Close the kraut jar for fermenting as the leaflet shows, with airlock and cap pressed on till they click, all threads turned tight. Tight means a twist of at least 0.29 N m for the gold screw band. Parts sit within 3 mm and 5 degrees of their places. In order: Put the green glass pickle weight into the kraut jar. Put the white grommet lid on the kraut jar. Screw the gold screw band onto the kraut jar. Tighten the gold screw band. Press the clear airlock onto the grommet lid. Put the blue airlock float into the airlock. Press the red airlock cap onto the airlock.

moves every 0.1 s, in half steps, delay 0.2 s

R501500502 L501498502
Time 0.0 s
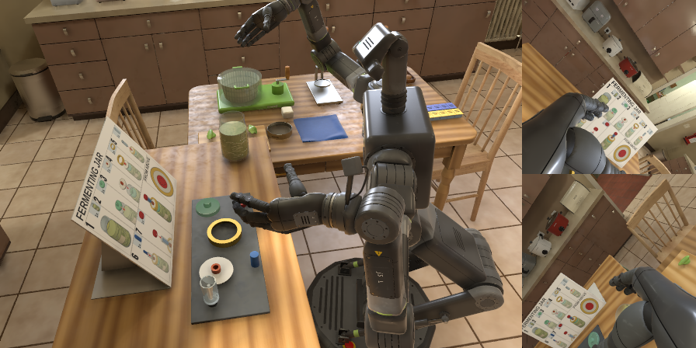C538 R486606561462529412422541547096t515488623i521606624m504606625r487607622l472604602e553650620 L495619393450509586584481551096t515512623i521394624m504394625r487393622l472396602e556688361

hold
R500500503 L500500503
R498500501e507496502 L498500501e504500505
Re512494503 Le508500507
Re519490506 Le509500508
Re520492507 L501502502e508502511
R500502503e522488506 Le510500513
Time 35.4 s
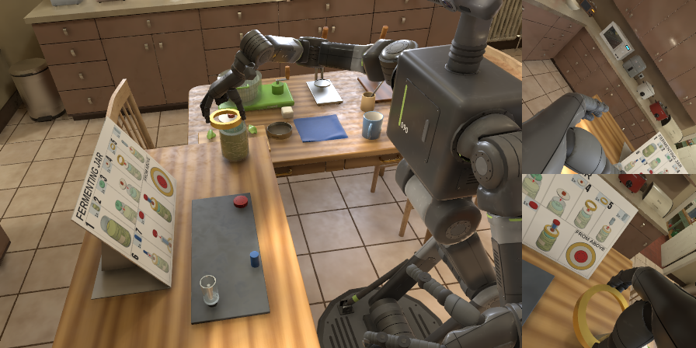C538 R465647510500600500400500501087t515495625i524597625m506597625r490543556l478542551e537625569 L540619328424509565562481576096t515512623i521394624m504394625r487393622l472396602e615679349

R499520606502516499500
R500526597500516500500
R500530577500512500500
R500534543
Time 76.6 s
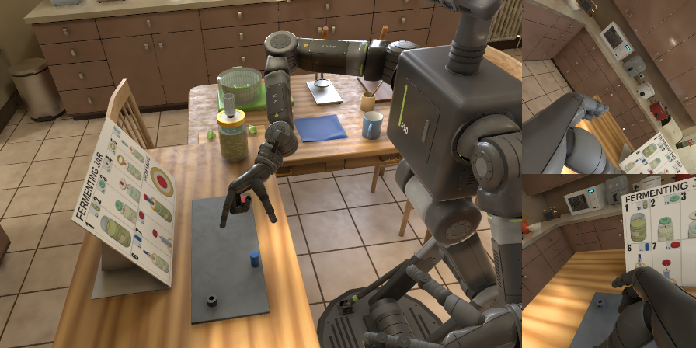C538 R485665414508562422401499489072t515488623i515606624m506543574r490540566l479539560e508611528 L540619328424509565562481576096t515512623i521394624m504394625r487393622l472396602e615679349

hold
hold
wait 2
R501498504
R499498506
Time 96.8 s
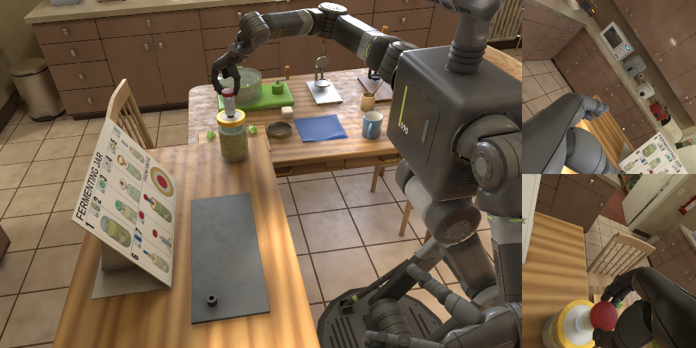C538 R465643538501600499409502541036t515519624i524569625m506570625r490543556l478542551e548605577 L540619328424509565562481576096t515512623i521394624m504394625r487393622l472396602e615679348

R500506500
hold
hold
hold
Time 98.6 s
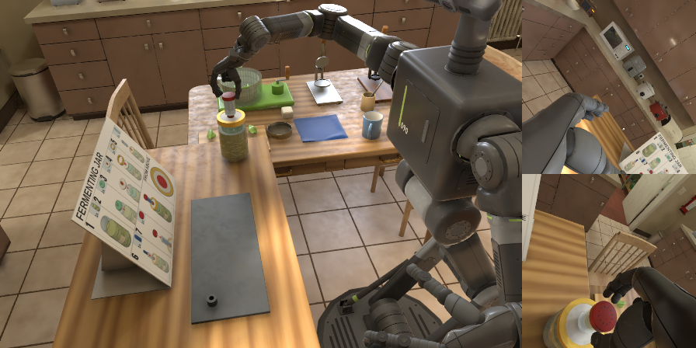C538 R465644538501600499409502541051t515514625i523579626m506579626r490542563l478540557e548606577 L540619328424509565562481576096t515512623i521394624m504394625r487393622l472396602e615679348

R502490499r500499501l501500501
Rr500499501
R500498500r500499501
Rt500503500i500497500m500496500r500500501l500499501
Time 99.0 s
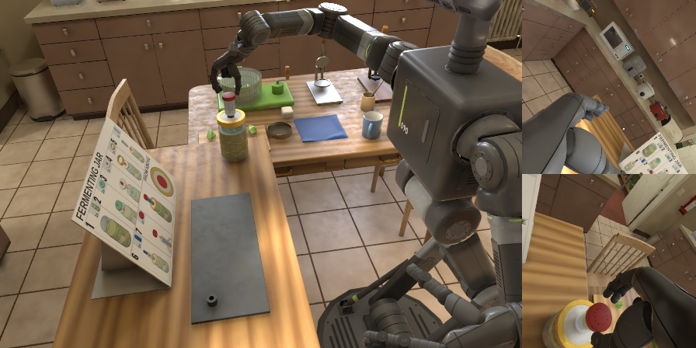C538 R465641538501600499409501541050t515514625i523579626m507579626r490540565l479540559e548605577 L540619328424509565562481576096t515512623i521394624m504394625r487393622l472396602e615679348

Rt500509500i500491500m500491500
Rt500512500i500488500m500487500
Rt500512500i500487500m500487500
Rt500511500i500494500m500494500
Rt500504500i500494500m500495500
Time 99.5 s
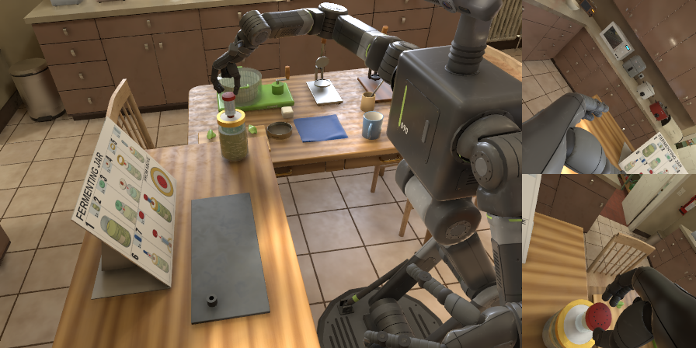C538 R465641538501600499409501541030t515524625i523569626m507568626r490540566l479539560e548605577 L540619328424509565562481576096t515512623i521394624m504394625r487393622l472396602e615679348

Rt500504500
Rt500507498i500495499m499494498l500500499
Rt500502499i500499499m500499499l500501500
R500504500m500501500
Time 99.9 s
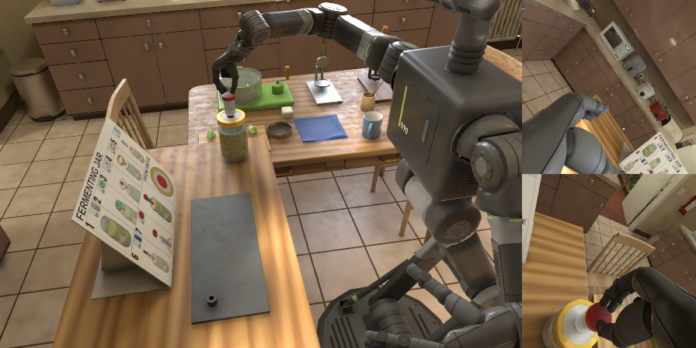C538 R465641538501600499409501541015t515531625i524561626m507561626r490540566l479539560e548605577 L540619328424509565562481576096t515512623i521394624m504394625r487393622l472396602e615679348

R500510500t500498501
R498514501l501500500
R497512500
R497516500
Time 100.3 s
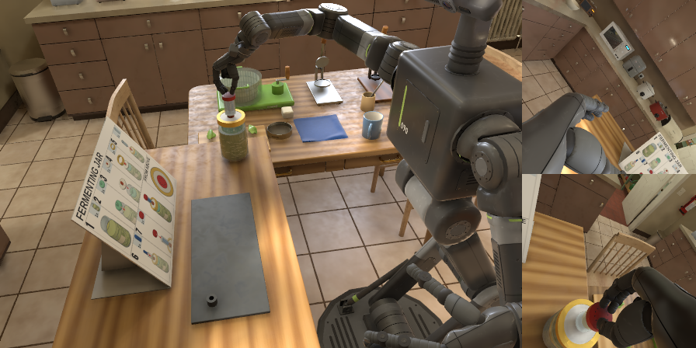C538 R465642538501600499409501541013t515533624i524561625m506561625r490540566l478540560e548605577 L540619328424509565562481576096t515512623i521394624m504394625r487393622l472396602e615679348

R496522501i500500501
R496528501
R497532502
R497534502t500501500m500502501
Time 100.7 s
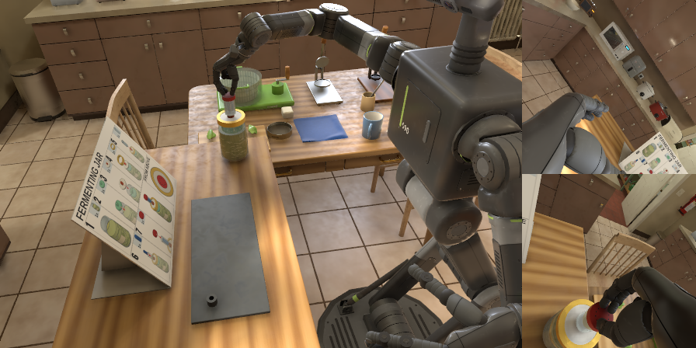C538 R465643538500600499409500541013t515532625i523560625m506560625r490540566l479539560e548606577 L541619328424509565562482576096t515512623i521394624m504394625r487393622l472396602e615679348

Ri501502501
R497536502i501502500
hold
Rm500502501
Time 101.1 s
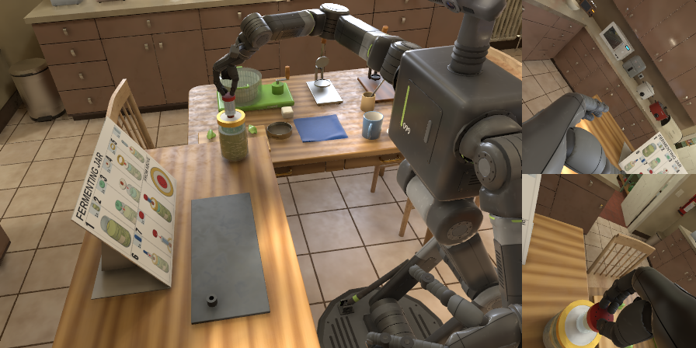C538 R465643537500600499409500541013t514533624i524560625m506560625r490540566l479539560e548606577 L541619327424509565562481576096t515512623i521394624m504394625r487393622l472396602e615679348

Ri501502501
Rm501502501
Rt501501500
Ri501503501m501503502
R498530504t501497500i501507501m500507502
R500520503t502497500i501508501m500508502
R498512501t502496500i501509501m500508502e508492504
R498502501t502495501m500508502e504494502
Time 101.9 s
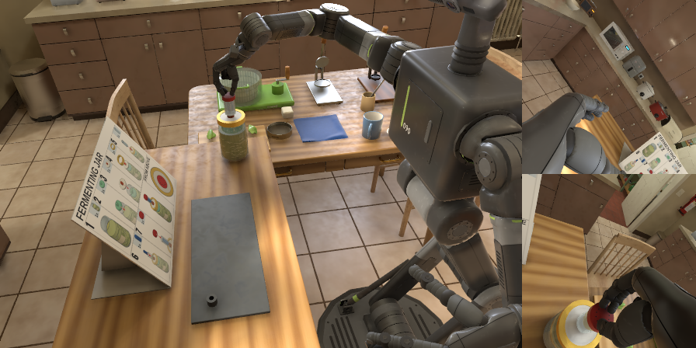C538 R465643537500600499409501541013t514532624i524560625m506560625r490540566l479539560e548606577 L541619328424509565562481576096t515512623i521394624m504394625r487393622l472396602e615679348

R501488502t502495501i501508502e504496502
R501468502t500498501m501506502e504492502
R511450504494504505500t499494500i499504499m500507500
R527444510483512510500t499490500i499507499m500508499
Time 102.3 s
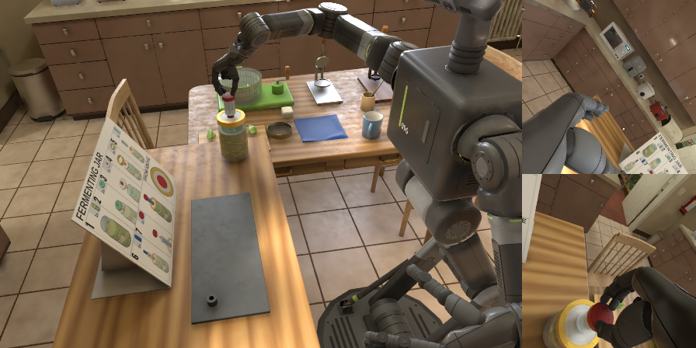C538 R465642537501600499409502541025t516528624i525568626m506567626r490540566l479539560e548605577 L540619328424509564562481576096t515512623i521394624m504394625r487393622l472396602e615679348

R543450518473520518500t499485500i499512500m500511499
R552466523462526523500t500483500i500515500m500514499
R558482524458530527500t500483500i500516500m500515500
R561490524457530530500t500483500i500516500m500516500
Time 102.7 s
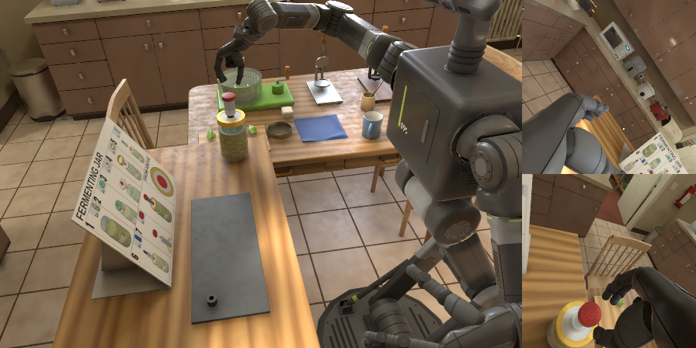C538 R471631540491599486413499550049t515515625i524579626m507580626r490540566l479539560e559607582 L540619328424509565562481576096t515512623i521394624m504394625r487393622l472396602e615679348

R562496523460530533500t500484499i500512500m500515500
R567502522461530534500t500490499i500508499
R570508523464530535500i500505499e632564499
R567512522470528533500i500503500e625566487
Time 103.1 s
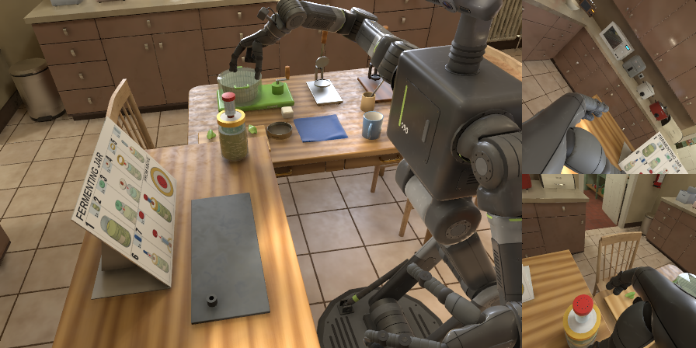C538 R483629544464586463426499568091t515494624i524599626m507600626r490540566l479539560e583617587 L540619328424509565562481576096t515512623i521394624m504394625r487393622l472396602e615679348

R552510516476522525500e598556481
R533508510483514518500
R514504505492506509500
R501502502497502502500
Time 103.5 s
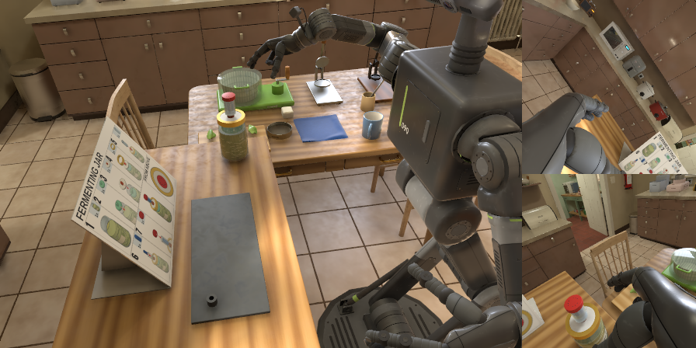C538 R495630548440567456440499580096t515491624i524603625m507602626r490540566l479539560e604628584 L541619328424509565562482576096t515512623i521394624m504394625r487393622l472396602e615679348

R497500500
hold
hold
hold
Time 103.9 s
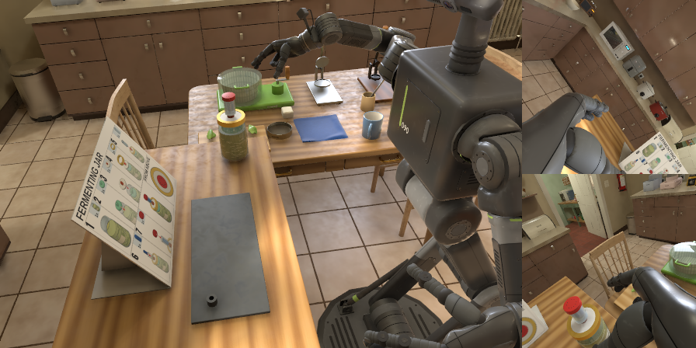C538 R496631548438564455441500581096t515491624i524603625m507602626r490540566l479539560e606629583 L540619328424509565562481576096t515512623i521394624m504394625r487393622l472396602e615679348

hold
hold
hold
hold
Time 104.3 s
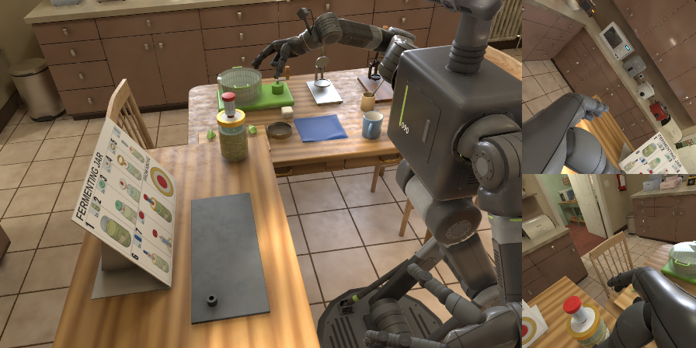C538 R496631548438564455441500581096t515491624i524603625m507602626r490540566l479539560e606629583 L540619328424509565562481576096t515512623i521394624m504394625r487393622l472396602e615679348

hold
hold
hold
hold
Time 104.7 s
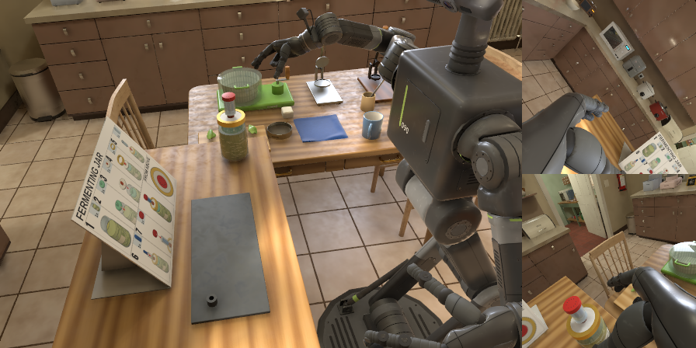C538 R496631548438564455441500581096t515491624i524603625m507602626r490540566l479539560e606629583 L540619328424509565562481576096t515512623i521394624m504394625r487393622l472396602e615679348

hold
hold
hold
hold
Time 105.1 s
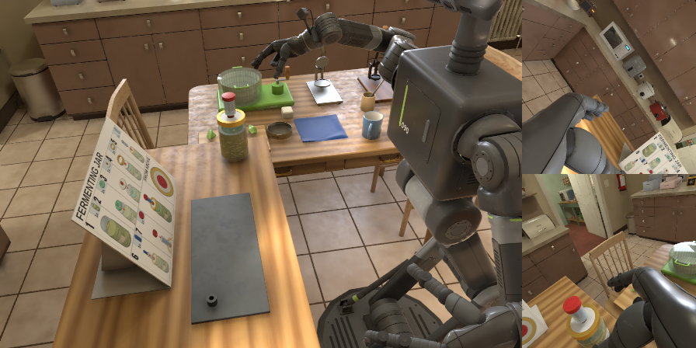C538 R496631548438564455441500581096t515491624i524603625m507602626r490540566l479539560e606629583 L540619328424509565562481576096t515512623i521394624m504394625r487393622l472396602e615679348

done
